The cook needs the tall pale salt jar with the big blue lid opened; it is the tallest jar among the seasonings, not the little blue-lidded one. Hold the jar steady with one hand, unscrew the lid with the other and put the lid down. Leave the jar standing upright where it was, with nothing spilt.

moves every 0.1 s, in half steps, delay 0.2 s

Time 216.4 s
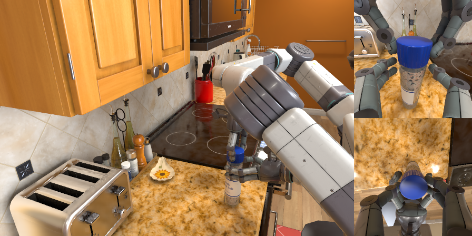C522 R538607427500600500555500584044t500469645i512530647m488530647e609549497 L539619427420520557558500581066t500542646i512459647m488459647e535540360

R502498504500586500500
R502498504499588502500e471462465
R502498504499590502500
R505498503500590500500e471462463
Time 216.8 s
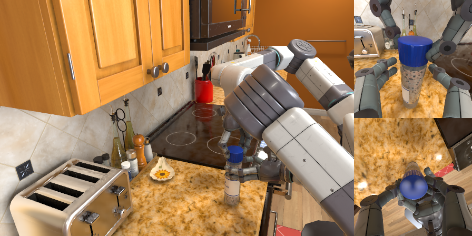C522 R537607427500600500588499548044t500469645i512530647m488530647e610546496 L539619427420520557558500581066t500542646i512459647m488459647e535540360

R503498502500590500500
R502498504500588500500
R502496504500588500500e471460458
R505498503500590500500e468468463
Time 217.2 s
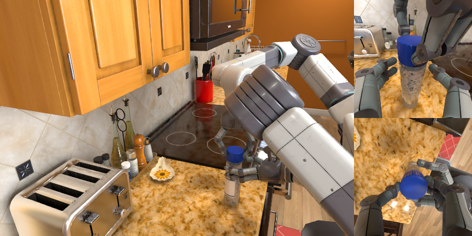C522 R537607427500600500597500475044t500469645i512530647m488530647e612540493 L539619427420520557558500581066t500542646i512459647m488459647e535540360

R504498505500590500500e463480472
R504498505500590500500
R502498504500588500500e463482472
R502498504500590500500e462486474
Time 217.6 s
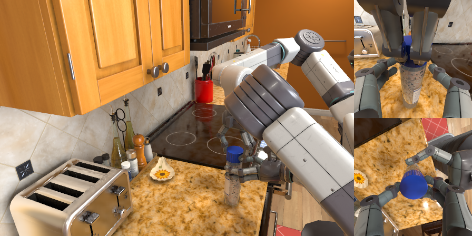C522 R537606427500600500561500421044t500469645i512530647m488530647e613538491 L539619427420520557558500581066t500542646i512459647m488459647e535540360

R502498504500588500500e465482473
R504498505500588500500e466480471
R505498503500590500500e468474468
R504498505500584500500
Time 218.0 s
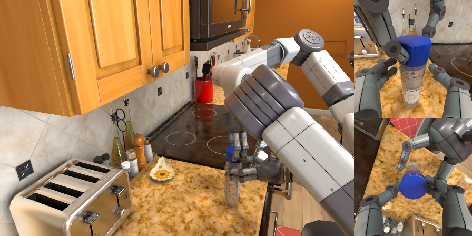C522 R537607427500600500498500400044t500469645i512530647m488530647e613538492 L538619427420520557558500581066t500542646i512459647m488459647e535540360

R502496504500552500500
R502498504500518500500
hold
hold
